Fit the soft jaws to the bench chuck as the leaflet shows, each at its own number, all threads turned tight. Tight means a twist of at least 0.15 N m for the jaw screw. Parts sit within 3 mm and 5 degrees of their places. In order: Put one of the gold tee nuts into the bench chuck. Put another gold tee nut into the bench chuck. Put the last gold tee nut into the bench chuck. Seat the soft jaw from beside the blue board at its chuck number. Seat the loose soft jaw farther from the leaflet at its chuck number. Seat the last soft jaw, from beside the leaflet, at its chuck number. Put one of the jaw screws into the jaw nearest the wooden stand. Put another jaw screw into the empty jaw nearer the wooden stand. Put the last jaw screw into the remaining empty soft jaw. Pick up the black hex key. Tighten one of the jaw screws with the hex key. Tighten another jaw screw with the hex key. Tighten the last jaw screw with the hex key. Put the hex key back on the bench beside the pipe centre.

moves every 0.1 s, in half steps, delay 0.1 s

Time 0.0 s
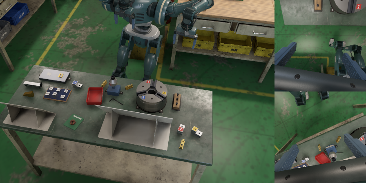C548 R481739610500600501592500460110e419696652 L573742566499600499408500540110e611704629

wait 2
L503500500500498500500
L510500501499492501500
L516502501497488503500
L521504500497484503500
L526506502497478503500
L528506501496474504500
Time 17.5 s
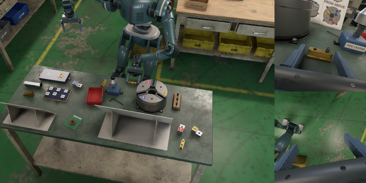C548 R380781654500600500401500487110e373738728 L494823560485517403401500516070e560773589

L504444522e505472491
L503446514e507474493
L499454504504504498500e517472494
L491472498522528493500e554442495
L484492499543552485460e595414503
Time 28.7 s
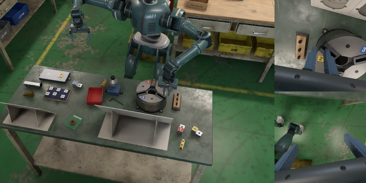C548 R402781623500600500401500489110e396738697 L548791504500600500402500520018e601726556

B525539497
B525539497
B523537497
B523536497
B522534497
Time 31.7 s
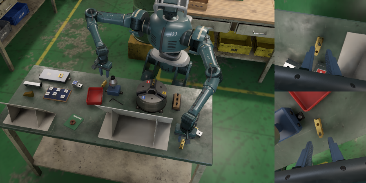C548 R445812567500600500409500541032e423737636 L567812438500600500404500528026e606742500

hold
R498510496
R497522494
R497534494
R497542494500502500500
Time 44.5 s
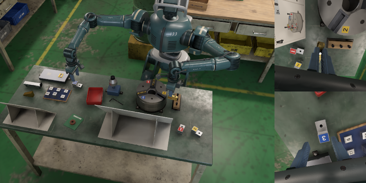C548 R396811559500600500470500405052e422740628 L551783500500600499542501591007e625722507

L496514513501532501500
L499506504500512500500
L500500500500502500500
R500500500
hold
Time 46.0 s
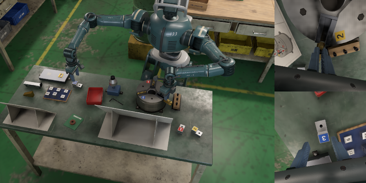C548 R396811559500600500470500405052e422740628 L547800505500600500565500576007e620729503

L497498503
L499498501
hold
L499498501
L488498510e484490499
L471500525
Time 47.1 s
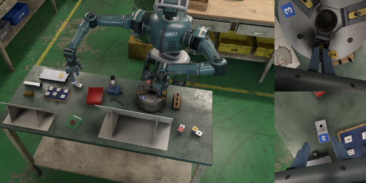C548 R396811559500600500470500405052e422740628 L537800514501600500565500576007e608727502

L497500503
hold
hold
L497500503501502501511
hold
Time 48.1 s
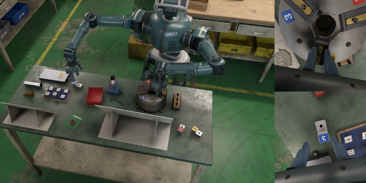C548 R396811559500600500470500405052e422740629 L536800515500600500565500576018e607727502

hold
R497502494505500515500 L500488500
R494504492511500532500 L500476500
R492506490512498538500 L500462500
R492506490510498536500 L506454497e512472508
R494504495505500524500 L531450487500508500500
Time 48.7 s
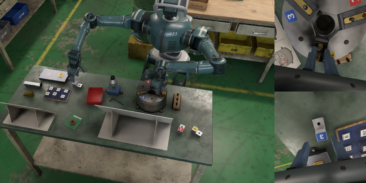C548 R395812558482598506470500404052e422740626 L536795515500600500565500576018e608726502

R499500499503500508500 L564452477500514500500
L598462467500514500500
L620472460499514499500
R500500500 L631482457499514499500e634520549
L632486455500512500500e629528560
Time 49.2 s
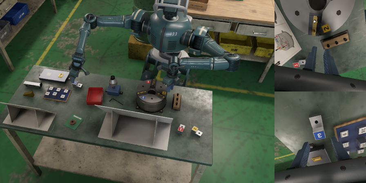C548 R394812557472596509471500404052e423739624 L555784509500600500573500569018e630724507

L632488455501510499500e614538565
L634492454500512497500e601544570
L631494454500512497500
L627496459500514497500
L599498468499514499500
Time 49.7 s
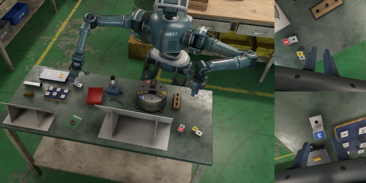C548 R394812557472596509471500404052e423739624 L590781497499600500580500560018e659734525

L567498477499512499500
L531500487500508497500
L510500495
L501500499
hold
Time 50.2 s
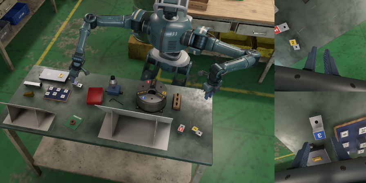C548 R394812557472596509471500404052e423739624 L605781493500600500585500553018e667740534

R500504500
R500526500
R500550500
R500558500
R500550500
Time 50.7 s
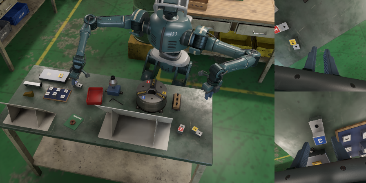C548 R394819557472596509471500404052e423741623 L605781493500600500585500553018e666739534

R500530500
hold
hold
R500498500500500500460
R500500500500500500460
R500500500500500500460
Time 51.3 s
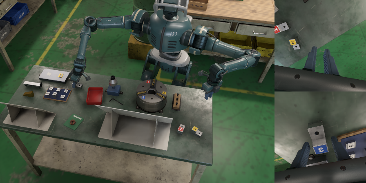C548 R394824557472596509471500404052e423743621 L605781493500600500585500553018e666739533

R500500500500500500460
R500500500500500500466
hold
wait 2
R500492500e501490501
R500478500500504500500
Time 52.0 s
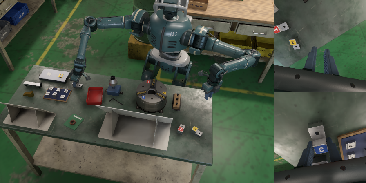C548 R394824557472596509471500404031e423743621 L605781493500600500585500553018e666739533

R507444498500520500500
R518414498500538500500
R541394491499554501500
R562390486500562500500
R582400478500564500500
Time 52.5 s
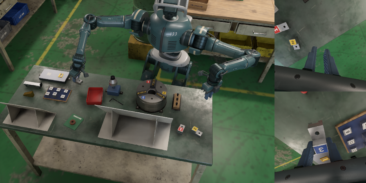C548 R398809557475596515448500415031e423738621 L605781493500600500585500553018e666740533

R598412473500564500500e511464461
R609428469500560500500e515462454
R616440468499558499500e516468453
R621450464500556500500e519476447
R626458463500556500500e521478444
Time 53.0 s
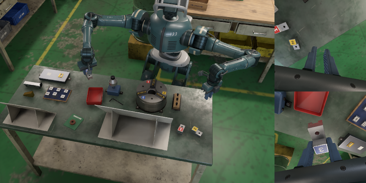C548 R424788550487596526410500456031e426729611 L605781493500600500585500553018e666740533

R628466463500554500500e526478442
R630472461499554499500e528478442
R631478460500552497500e533480440
R628484460500552497500
R631490460500556500500
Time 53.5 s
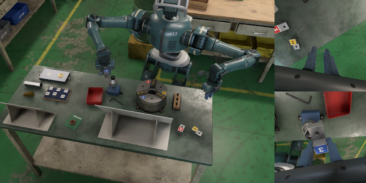C548 R457779540501596529400500504031e433723595 L605781492500600500585500553018e666740533

R633496458499558499500
R633502458499560499500
R630506458500564497500e547490445
R628514457500572497500e547490451
R621524459499580499500e545492457
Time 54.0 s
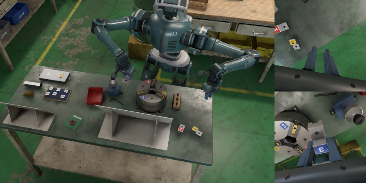C548 R491779529516596525416499554031e444721580 L605781492500600500585500553018e666740533

R595534467499584499500
R563536476499580499500
R531532487500550497500
R511524494499520499500
R500512497500504500500
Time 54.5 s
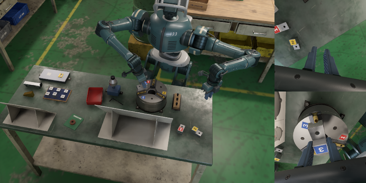C548 R513788522528596510466500594031e450720574 L605781493500600500585500553018e666740533

R499502499
hold
hold
R500510500
R501524501
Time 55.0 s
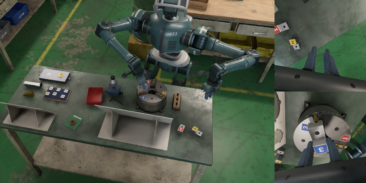C548 R513790521528596510468500595031e450721573 L605781492500600500585500553018e666740533

R501530501501498499500
R500528500
R499522499500500500500
R500514500
R501506501
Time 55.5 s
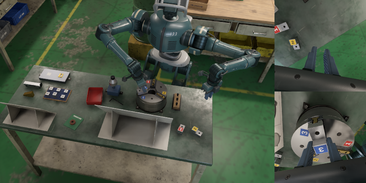C548 R513797521528595510467500595031e450725572 L605781492500600500585500553018e666740533

hold
hold
R501502501500500500511
hold
hold
hold
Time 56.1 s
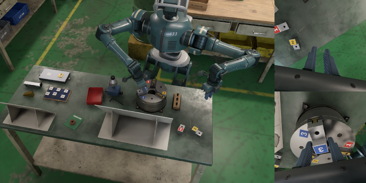C548 R513798522528595510467499595041e450725572 L605781493500600500585500553018e666740533

hold
hold
R500476500
R500452500
R500440500
R500446500
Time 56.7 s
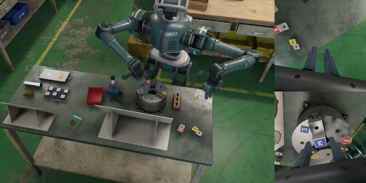C548 R513791522528595510467500595042e450723572 L605781493500600500585500553018e666740533

R500466500
hold
hold
hold
B499498500
B496491500
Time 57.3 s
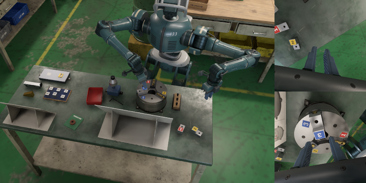C548 R513785521528595510468499595042e450719574 L605781493500600500585500553018e666740533

B492482501
B488475502
B487473502
B488475501
B490480501
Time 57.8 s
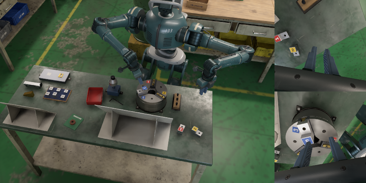C548 R506785531528595510467500594042e444719581 L598781502500600500585500553018e660740542

B494487500
hold
hold
hold
hold
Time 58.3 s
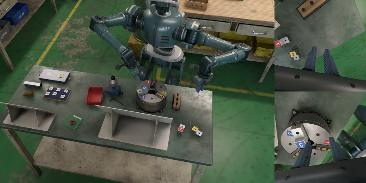C548 R503786534528595510467499594042e440719587 L595781506500600500585500553018e656740547

hold
hold
hold
R490500508499480504500 L498510482500492500534
R475500518497460506500 L494522459500482500500
R444498538495446509500 L489542425500478500500
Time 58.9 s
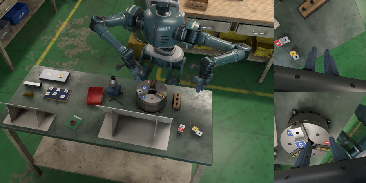C548 R502785535527596511462499593042e440719586 L595782505500600500584500555020e656739547

R415496558493438510500 L487556399500478500500
R399494570493440510500 L485566386500480500500
R392494575493446507500 L485572383499480501500
R390494576495450506500 L486578387499478501500e428502437
R390494576495454506500 L487578396499478501500e424506441
